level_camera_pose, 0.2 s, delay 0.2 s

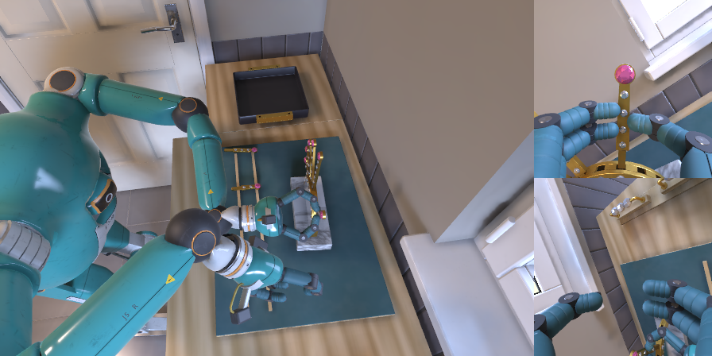R 43 592 186, 63 77 -8, -75 64 19, 40, tips 0 -29 129, 12 28 131, -12 28 130. L 107 674 391, 100 -4 6, 7 61 -79, 7, tips 0 13 130, 12 -11 131, -12 -11 131. Base. Camera 853, -2 81 59, 100 2 0
R511648296563577492425564519040t500500500i500500500m500500500 L527668348600496506507561421007t500500500i500500500m500500500 B500500500

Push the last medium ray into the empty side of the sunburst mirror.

L527670349600496506507561421000t500492495i500507497m500506497
